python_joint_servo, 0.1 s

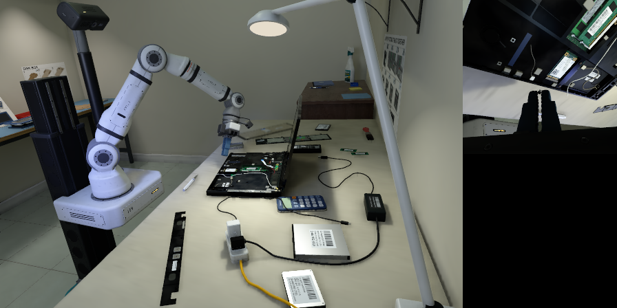R joints -45 31 99 -21 77 6, 439 267 68, -5 -53 -84, 75 -58 32, 4. Torso joints 325. Base. Camera 962 -798 505, -39 85 -35, 92 39 -9
arm.servo_j([-0.781, 0.549, 1.720, -0.363, 1.340, 0.111])
arm.gripper.move(0.004)
torso.move(0.325)
base.move(0.000, 0.000, 0.000)

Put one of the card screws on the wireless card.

arm.servo_j([-0.678, 0.516, 1.724, -0.224, 1.260, 0.181])
arm.gripper.move(0.007)
